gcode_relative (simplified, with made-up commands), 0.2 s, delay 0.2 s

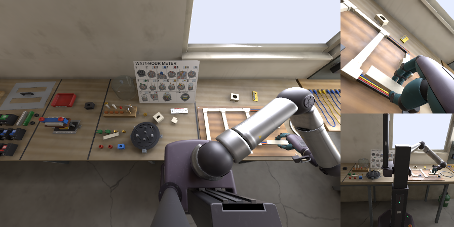R 185 -498 923, 17 0 -99, 99 0 17, 18, tips 15 30 124, 22 63 125, 6 63 125, -10 43 56, -22 42 51. Base. Head 0 63. Camera 4 150 1659, 45 0 -89, 0 -100 0

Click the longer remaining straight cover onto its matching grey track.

G91 G1 X0.0 Y0.0 Z0.0 A0.0 B0.0 C0.0 S3.7
